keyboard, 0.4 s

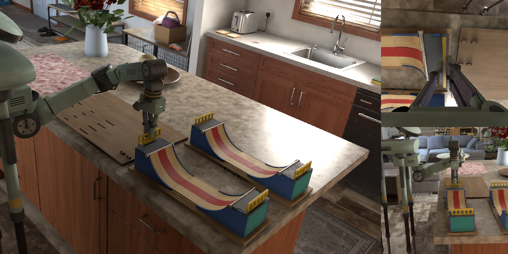R -77 688 1262, 0 100 0, -75 0 67, 5. Base. Camera 837, 5 46 89, 99 -10 0

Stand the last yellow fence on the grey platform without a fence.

> d2 f10 w2 x5
